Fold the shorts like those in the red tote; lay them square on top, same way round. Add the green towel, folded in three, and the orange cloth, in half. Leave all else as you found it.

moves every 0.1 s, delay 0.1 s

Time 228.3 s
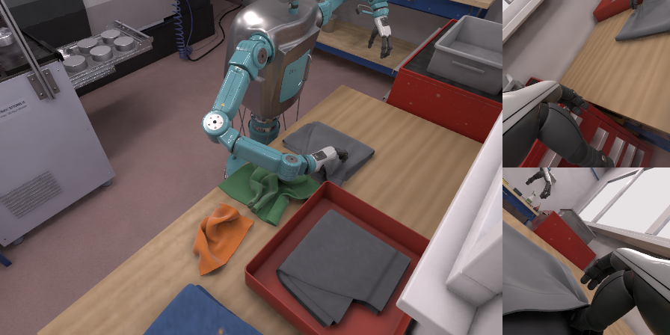C548 R576706440558578524572437529046t515516624i521577625m504577625e472675455 L645672585500600500466500594083t515503625i521404626m504404625e616640674

R509500494500506501500
R508500493500506500500
R508500493500506500500
R508500493499506501500
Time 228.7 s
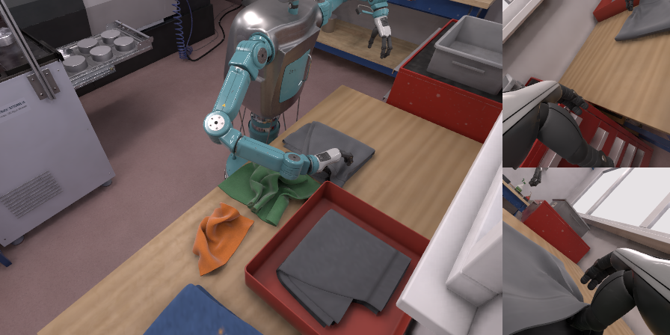C548 R579706437559578519575438523047t515516624i521577625m504577625e473675454 L645672585500600500466500594083t515503625i521404626m504404625e616641674

R508500493499506501500
R508500493500507501500
R508501493500507501500
R507501492499506501500
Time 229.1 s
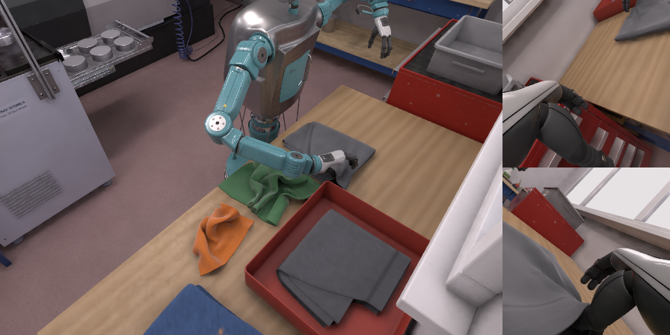C548 R583707434560579513577439516047t515516624i521577625m504577625e474675454 L645672584500600500466500594083t515503625i521404626m504404625e616641674

R507500492499506501500
R507501492500506501500
R507500493500506501500
Rt500501501
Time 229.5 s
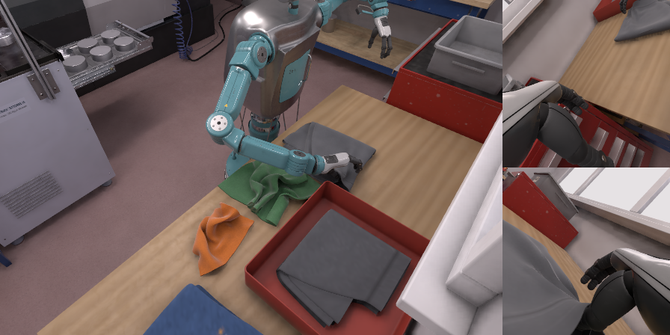C548 R586707431559580508580440509047t515516624i521577625m504577625e475675453 L645672584500600500466500594083t515503625i521404626m504404625e616641674

R501500498
hold
Rt499501500
hold
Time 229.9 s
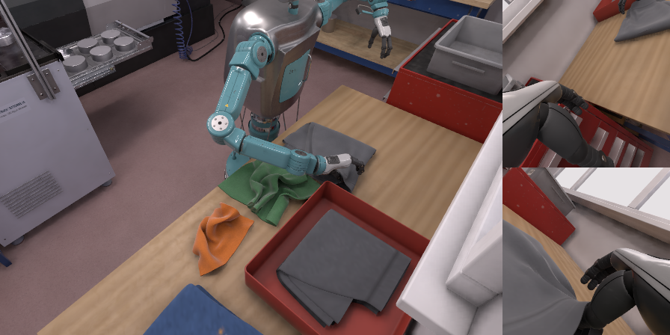C548 R587707429559580506580441507046t516516625i521577625m504577625e476674453 L645672584500600500466500594083t515503625i521404626m504404625e616641674

Rt498500499
R495500499
R488500498500499500500
R483499497500498501500
R483499497500497501500
R484499496499497501500t501500500
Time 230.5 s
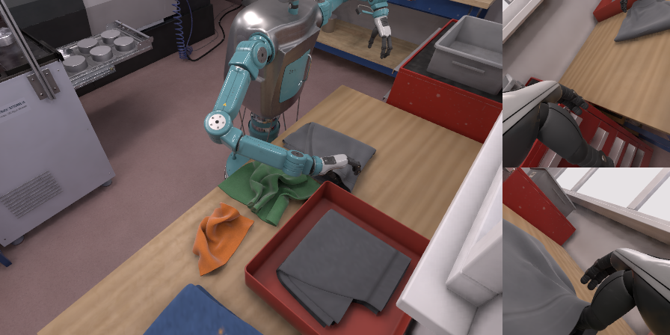C548 R582707429559581507580441508046t514516624i521577625m504577625e473673453 L645672584500600500466500594083t515503625i521404626m504404625e616641674

R484499496500497501500
R484498496500498502500e491489499
R484497496500498502500
R485496497499498503500
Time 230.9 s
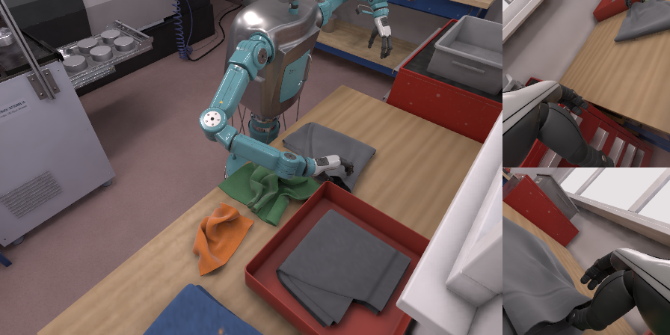C548 R576706427557582508581442511046t515516624i521577625m504577625e469670454 L645672584500600500466500594083t515503625i521404626m504404625e616641674

R485495496499498503500
R485494497500499503500
R485493498500499504500t500499500i500501500m500501500
R484490499499501506500
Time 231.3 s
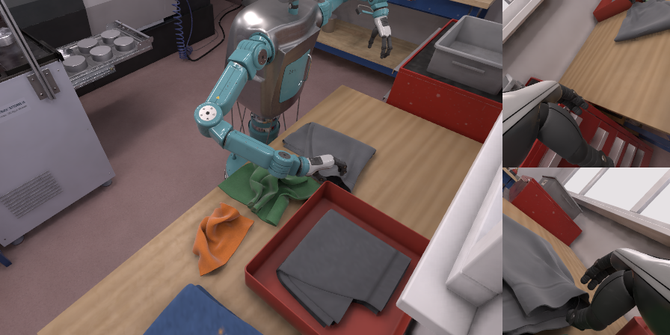C548 R569704426554584509583446513046t515516624i521577625m504577625e465665454 L645672584500600500466500594083t515503625i521404626m504404625e616641674

R482487500499504508500i500502500m500502500
R481485502499507510500t500499500i500501500
R481482504500507510500t500498500i500501500e496423498
R481480505499506510500e499426503
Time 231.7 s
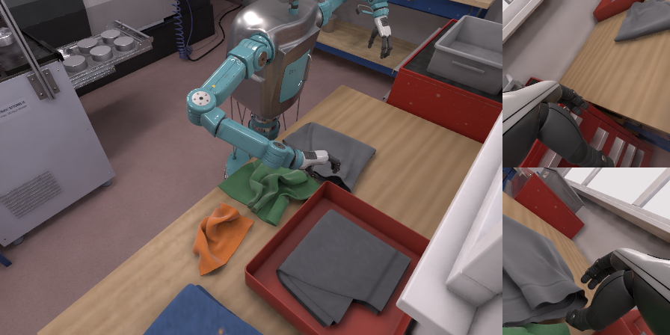C548 R561700426544589505589455509048t515515624i521579625m504579625e460649453 L645672584500600500466500594083t515503625i521404626m504404625e616641674

R480480505499507510500i500501500m500501500e497441510
R481481507499508510500t500499500e496453514
R483482509499508510500t500499500i500502500m500501500e499457515
R485484510500509510500t500498500m500501500e500459517
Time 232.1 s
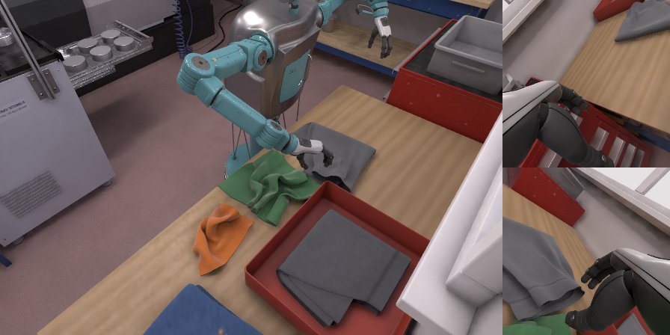C548 R553692428531595501595469500051t515514624i521579625m504580625e459622456 L645672584500600500466500594083t515503625i521404626m504404625e616641674

R488485511502512508500m500501500e503460518
R489487513502514507500t500498500i500502500m500502500e507460519
R490487514502514507500e511459520
R492488515502514507500t500498500i500502500m500502500e516459521
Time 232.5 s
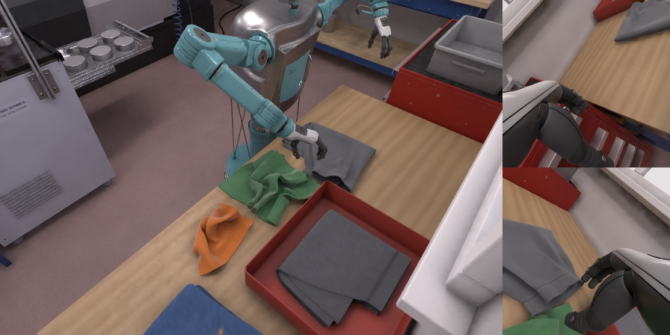C548 R547685433519598498597481484054t515512624i521581625m504581625e460605463 L645672584500600500466500594083t515503625i521404626m504404625e616641674

R493488515503514507500
R494490517503514507500t500498500i500502500m500502500
R495490517502513507500
R497494512501509505500
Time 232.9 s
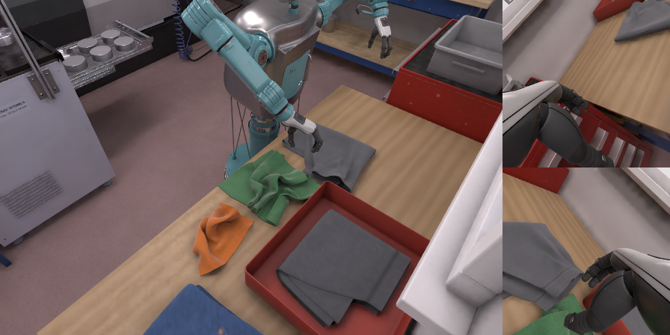C548 R543681439509600499593491463058t515510624i521583625m504583625e469588473 L645672584500600500466500594083t515503625i521404626m504404625e616640674

R499497505
hold
hold
R500500500e496503499
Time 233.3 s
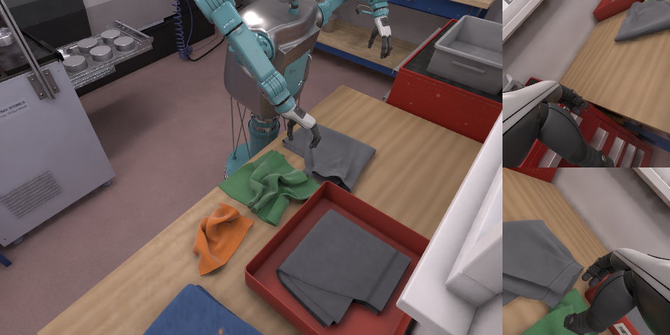C548 R543679443504600499590496456059t515510624i521584625m504584625e475581478 L645672584500600500466500594083t515503625i521404626m504404625e616640674

Re496503499
hold
Re496502498
hold
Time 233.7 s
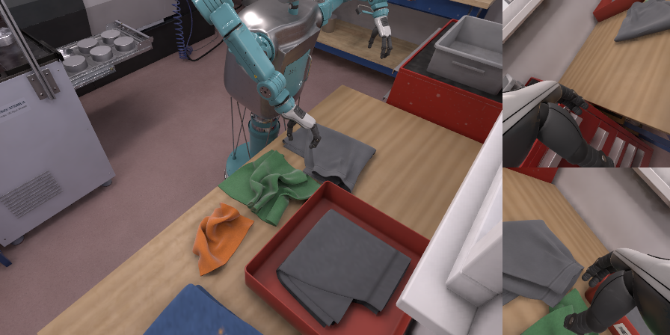C548 R543679443504600499590495456059t515510624i521584625m504584625e474582478 L645672584500600500466500594083t515503625i521404626m504404625e616641674

R500500500e493505498
Re490508497
Re484513494
Re477520491
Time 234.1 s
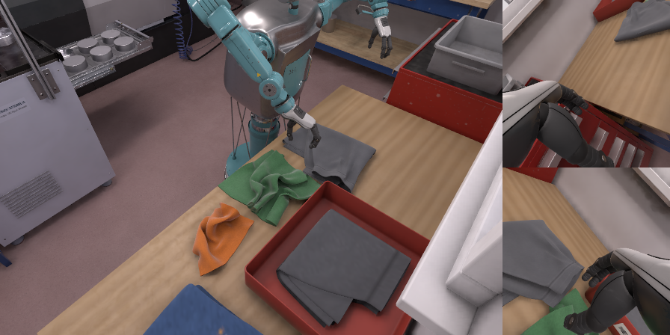C548 R543679443504600499590496456059t515510624i521584625m504584625e471584477 L645672584500600500466500594083t515503625i521404626m504404625e616641674

Re470530488
Re468537487
Re470541487
R500500501500501500500t500499500i500501500m500501500e475542488
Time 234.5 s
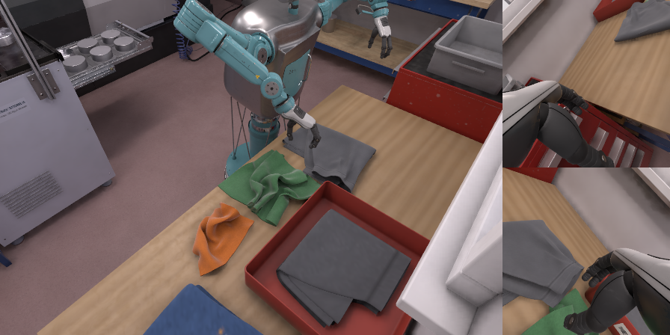C548 R543679443505600499590495456059t515510624i521584625m504584625e459596473 L645672584500600500466500594083t515503625i521404626m504404625e616641674

R499498507501505503500e484530491
R499495515502510505500e496510496
R499494513501509505500e502499499
hold
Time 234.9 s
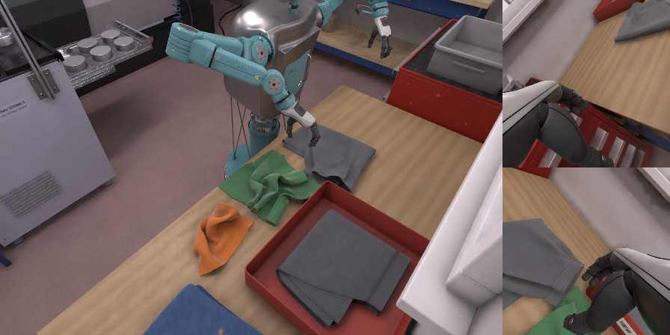C548 R542678446501600500586499450061t515509624i521585625m504585625e452607469 L645672584500600500466500594083t515503625i521404626m504404625e616641674

R500500501
hold
hold
R509516497500500499500
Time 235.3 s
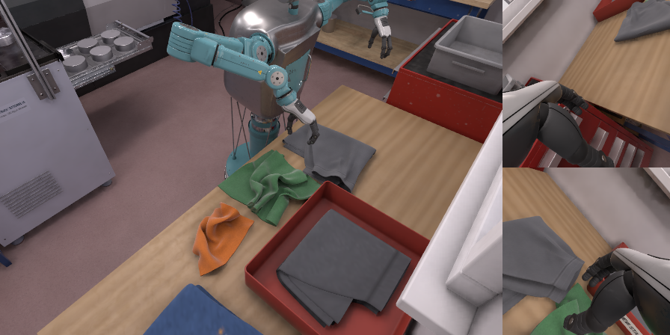C548 R542677447499600501585501447061t515509624i521585625m504585625e453607469 L645672584500600500466500594083t515503625i521404626m504404625e616641674

R518533494499500498500i500499500
R522540493499500498500t500501500m500499500
R520536494499500498500m501500500
R517532495498500498500i500499500m500499500
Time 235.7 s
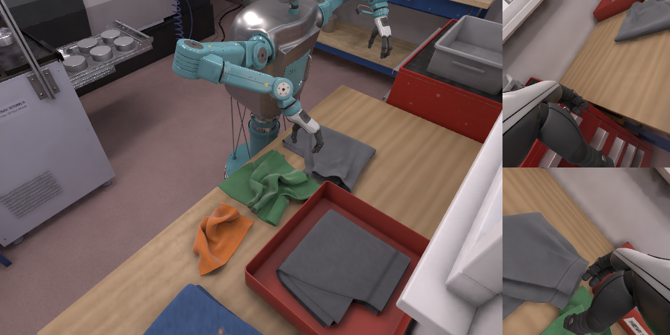C548 R548688445501600500585499447061t515509624i521584625m504585625e457618459 L645672584500600500466500594083t515503625i521404626m504404625e616641674

R514530496498500498500
R510527496498500498500t501505500i500497500m500499500
R507523498499500498500t500501500i500499500m500499500
R503520500
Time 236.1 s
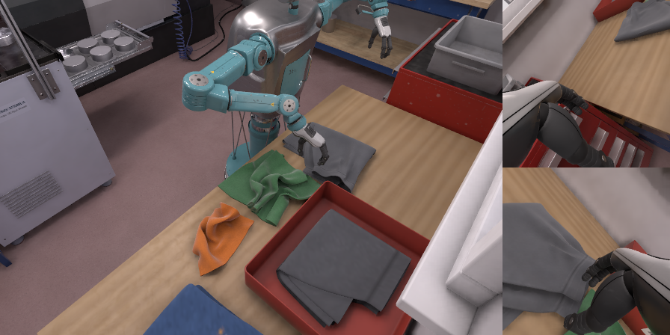C548 R554701443504600498585496447058t515510624i521583625m504584625e460639453 L645672584500600500466500594083t515503625i521404626m504404625e616641674

R501517500
R500515500t500499500
R500513500
R500511500
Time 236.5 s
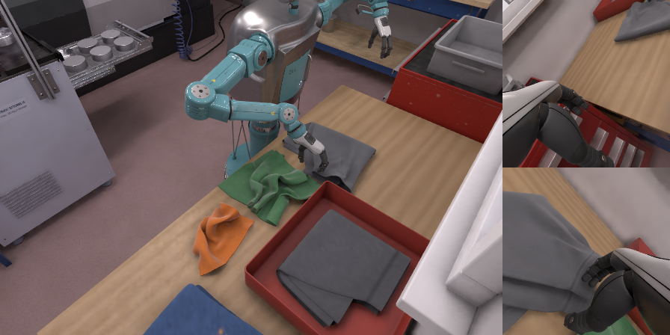C548 R555708443504600498584495447057t515511624i521583625m504583625e460646452 L645672584500600500466500594083t515503625i521404626m504404625e616641674

R500509500
R500508500
R500507500
R500505500
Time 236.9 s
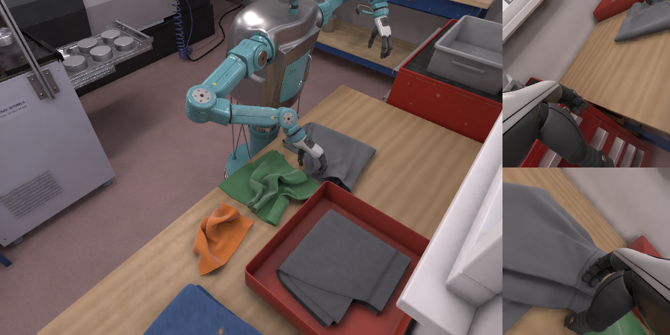C548 R555712443505600498584495447057t515511624i521583625m504583625e460650453 L645672584500600500466500594083t515503625i521404626m504404625e616641674

R500504500
hold
R500502500500500500500
hold
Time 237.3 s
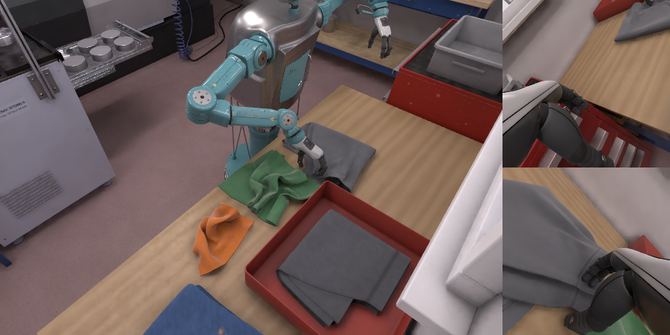C548 R555714443505600497584494447057t515511624i521582625m504583625e460651453 L645672585500600500466500594083t515503625i521404626m504404625e616641674

Rm501500501
Ri500501500
R499502501t500502500i500499500m500500501
R498502501t501509500i500495500m500498500
R497503502t500504500i500496500m500496500
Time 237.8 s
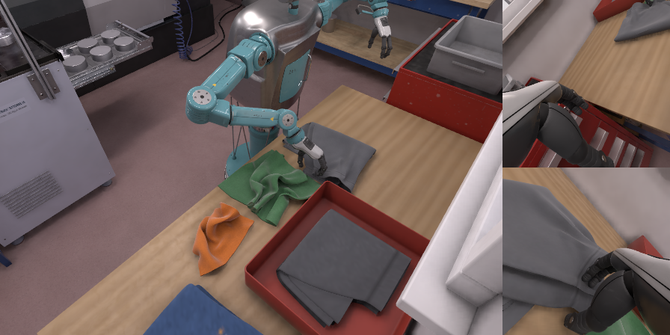C548 R555714443505600497584494447056t515511624i521582625m504583625e460650453 L645672585500600500466500594083t515503625i521404626m504404625e616641674

R497503502t500509500i500494500
R497503502t500501500i500498500m500498500
R496503502t500501500i500498500
R496503503500500500500t501509498i500492499m500495499
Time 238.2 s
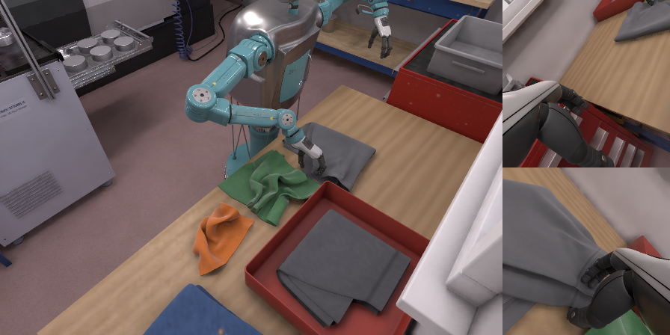C548 R554714443506600496584493447046t515518624i521579625m504580625e460649453 L645672585500600500466500594083t515503625i521404626m504404625e616641674

R496502503t501521495i499484497m500491498
R496502502500500500500t502529492i499479496m500489498
R496502502t502524493i499482496m500489499
R496502502500500500500t501516495i500487497m500491499
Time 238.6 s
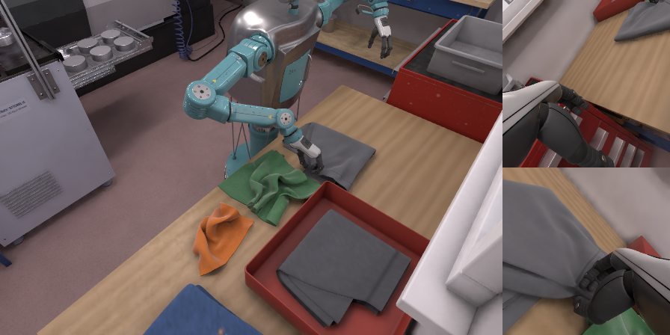C548 R553714444507600496584492447012t517540619i521564623m504571623e460646453 L645672585500600500466500594083t515503625i521404626m504404625e616641674

R497502502500500499500t500505500i500493499m500493500
R497501501t500502500
R496501501500500499500t499498502i500495500m500497501
R497502501t499497502i500496500
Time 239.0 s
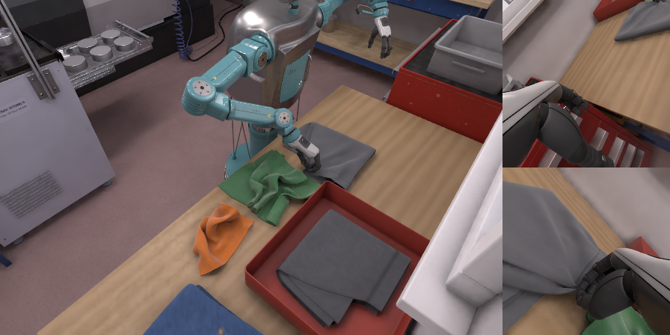C548 R552714445508600495584491447003t517545619i521561623m504564623e459642453 L645672585500600500466500594083t515503625i521404626m504404625e616641674

R499502500t498495503i500498500
Ri500498500
R501502499t499496502i500499500m500499501
R501502499t500503499i500496499m500498500
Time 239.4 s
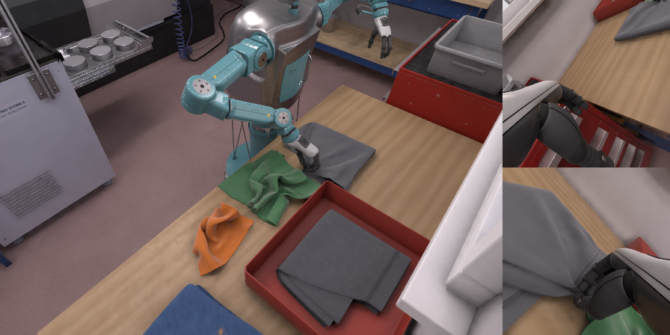C548 R552714445509599495584490447007t516539622i521560624m504563624e459641453 L645672585500600500466500594083t515503625i521404626m504404625e616641674

R501502499t500507498i500495499m500497500
R501502499t501514495i500490497m500495499
R501502499t501517493i499488496m500494499
R501502499t502520491i499486495m500493498
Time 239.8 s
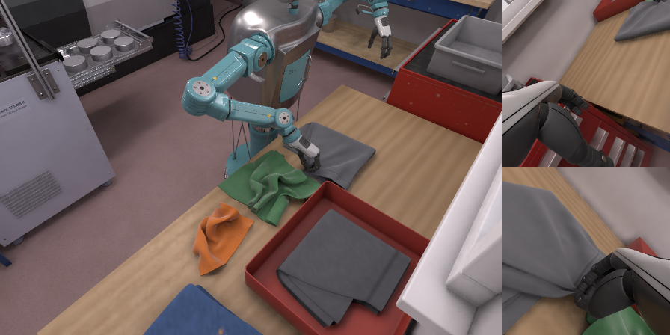C548 R553714444509600495584490447002t516541622i521557624m504560624e459642453 L645672585500600500466500594083t515503625i521404626m504404625e616641674

R502502498t502521490i499486494m500493497
Rt502522490i500485494
R502502498m501493498
hold
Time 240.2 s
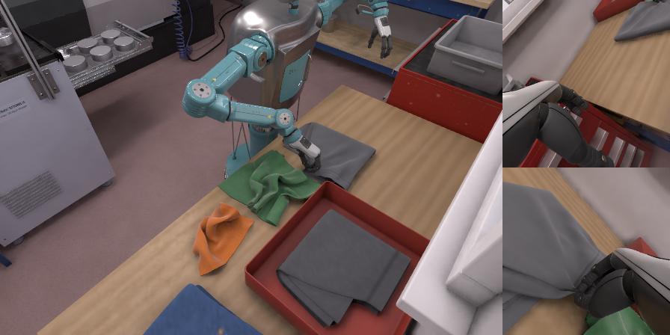C548 R553714444509600495584490447001t517541622i521557624m504558623e460644453 L645672585500600500466500594083t515503625i521404626m504404625e616641674

Rt502523489i498484493
Rm500493497
hold
R500503499i499483493
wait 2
R498499501t502524489
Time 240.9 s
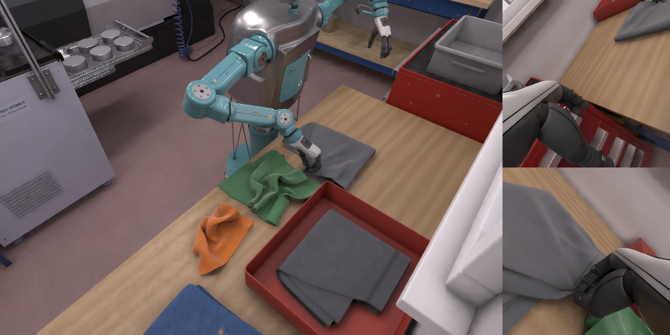C548 R554714444509600495584490447001t517541622i521557624m504557624e460645453 L645672585500600500466500594083t515503625i521404626m504404625e616641674

R497497504
R497496505
R496495505i498482492m500493497
R496496505
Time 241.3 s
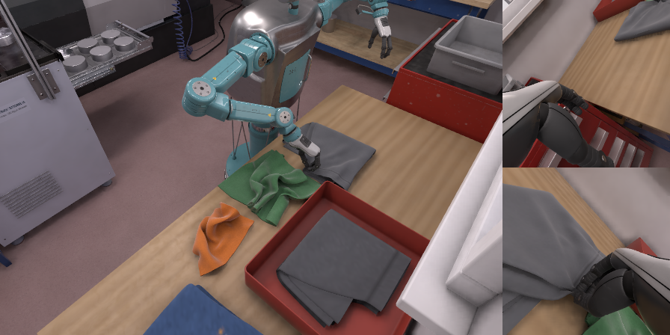C548 R553713445508600495584490447000t517542623i522557625m504557624e460642453 L645672584500600500466500594083t515503625i521404626m504404625e616641674

R496497506
R495499506
R495500506
R496502507
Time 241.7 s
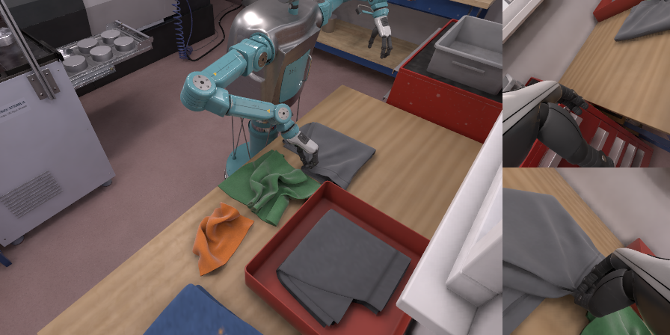C548 R551711447508600495584490447000t516542623i520557625m503557624e460637453 L645672584500600500466500594083t515503625i521404626m504404625e616641674

R496503507
R495504507
R495504507
R497503504
